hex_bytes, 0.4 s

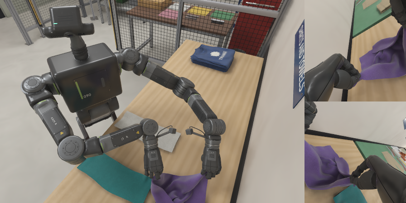R 20 808 335, 3 99 -14, 18 -14 -97, 0, tips 15 41 125, 21 47 125, 8 51 125, -12 47 121, -27 49 109. L 229 818 344, 1 100 -8, 16 8 98, 0, tips 14 -44 123, 21 -48 125, 1 -54 127, -12 -47 121, -27 -49 110. Base. Camera 1761, 0 72 69, 100 0 0

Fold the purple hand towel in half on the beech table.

77594A5DC74C828772FFF80080080080080080080080080080080080080080080080C8A456B8E27FE62DFF88087F47F8800800800800800800800800800800800800800800800
